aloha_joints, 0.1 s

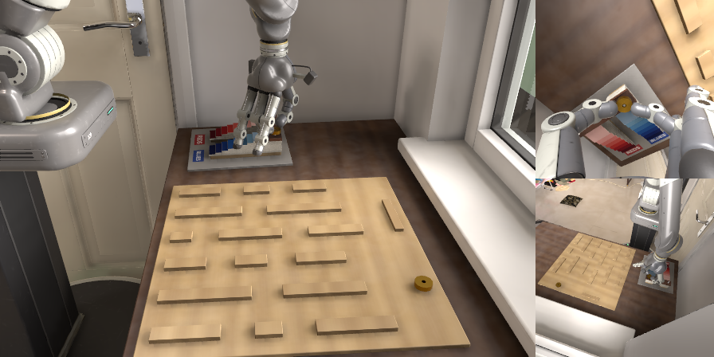R joints -1 28 23 115 -28 48 144, 512 171 73, -1 0 -100, -54 -84 0, 20, tips 0 -23 158, 30 108 170, 0 20 160, -30 99 175. Torso joints 651. Camera 549 -877 548, -5 86 -50, 100 4 -2
[-0.018, 0.484, 0.402, 1.999, -0.492, 0.834, 2.515, 0.13, 0.000, -0.023, 0.158, 0.030, 0.108, 0.170, 0.000, 0.020, 0.160, -0.030, 0.099, 0.175, 0.651]

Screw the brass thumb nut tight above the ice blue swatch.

[-0.010, 0.486, 0.411, 1.999, -0.500, 0.836, 2.475, 0.13, 0.000, -0.024, 0.158, 0.030, 0.108, 0.171, 0.000, 0.021, 0.160, -0.030, 0.099, 0.175, 0.651]
